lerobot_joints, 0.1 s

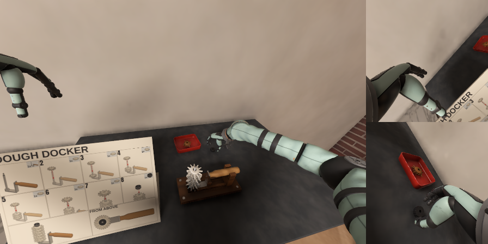R joints 67 63 -61 83 93 -51 18, 626 -261 37, 0 1 -100, 87 50 0, 42, tips 13 12 105, 20 67 106, 5 67 106. L joints 108 87 -54 108 128 -113 85, 489 274 397, 0 0 -100, -100 0 0, 81, tips 13 10 103, 18 -89 104, 3 -90 105. Torso joints 195. Base. Camera 185 -13 532, 81 -13 -58, -14 -99 3
{"right_j1.pos": 67.0, "right_j2.pos": 63.4, "right_j3.pos": -60.9, "right_j4.pos": 82.9, "right_j5.pos": 92.9, "right_j6.pos": -51.5, "right_j7.pos": 17.6, "right_grip.pos": 52, "right_thumb_x.pos": 12.5, "right_thumb_y.pos": 12.0, "right_thumb_z.pos": 104.6, "right_index_x.pos": 20.1, "right_index_y.pos": 66.9, "right_index_z.pos": 105.5, "right_middle_x.pos": 5.2, "right_middle_y.pos": 66.7, "right_middle_z.pos": 105.6, "left_j1.pos": 107.8, "left_j2.pos": 87.1, "left_j3.pos": -54.3, "left_j4.pos": 107.7, "left_j5.pos": 128.5, "left_j6.pos": -112.8, "left_j7.pos": 84.9, "left_grip.pos": 100, "left_thumb_x.pos": 12.7, "left_thumb_y.pos": 10.3, "left_thumb_z.pos": 103.3, "left_index_x.pos": 17.8, "left_index_y.pos": -89.0, "left_index_z.pos": 104.3, "left_middle_x.pos": 3.5, "left_middle_y.pos": -89.5, "left_middle_z.pos": 105.2, "t1.pos": 195.5, "forward.pos": 0.0, "left.pos": 0.0, "turn_left.pos": 0.0}

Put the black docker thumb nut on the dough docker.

{"right_j1.pos": 65.9, "right_j2.pos": 62.4, "right_j3.pos": -61.1, "right_j4.pos": 82.0, "right_j5.pos": 91.4, "right_j6.pos": -50.2, "right_j7.pos": 17.5, "right_grip.pos": 52, "right_thumb_x.pos": 12.5, "right_thumb_y.pos": 12.4, "right_thumb_z.pos": 104.6, "right_index_x.pos": 20.1, "right_index_y.pos": 67.1, "right_index_z.pos": 105.6, "right_middle_x.pos": 5.2, "right_middle_y.pos": 66.6, "right_middle_z.pos": 105.7, "left_j1.pos": 107.8, "left_j2.pos": 87.1, "left_j3.pos": -54.3, "left_j4.pos": 107.7, "left_j5.pos": 128.5, "left_j6.pos": -112.8, "left_j7.pos": 84.9, "left_grip.pos": 100, "left_thumb_x.pos": 12.7, "left_thumb_y.pos": 10.3, "left_thumb_z.pos": 103.3, "left_index_x.pos": 17.8, "left_index_y.pos": -89.0, "left_index_z.pos": 104.3, "left_middle_x.pos": 3.5, "left_middle_y.pos": -89.5, "left_middle_z.pos": 105.2, "t1.pos": 195.4, "forward.pos": 0.0, "left.pos": 0.2, "turn_left.pos": 0.0}
